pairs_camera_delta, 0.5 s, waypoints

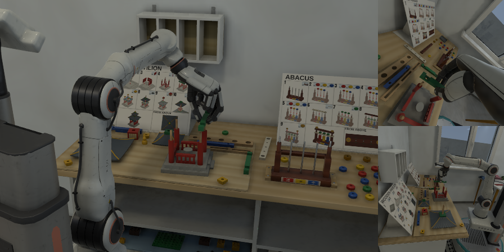R 54 -31 1486, 1 92 39, 99 5 -14, 13, tips 22 50 176, 33 85 178, 9 83 178, -15 61 79, -31 60 72. Base. Camera 751, 1 -92 -39

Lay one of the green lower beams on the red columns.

position x=-5 y=+5 z=+3 rotation rx=+0.1 ry=-0.6 rz=+0.2 grip=-12 thumb thumb_x=+2 thumb_y=+18 thumb_z=-6 index index_x=-1 index_y=-8 index_z=-3 middle middle_x=-1 middle_y=-10 middle_z=-4 ring ring_x=+0 ring_y=+1 ring_z=+0 little little_x=+1 little_y=+0 little_z=+0 | base forward=+0 left=+0 turn_left=+0.0
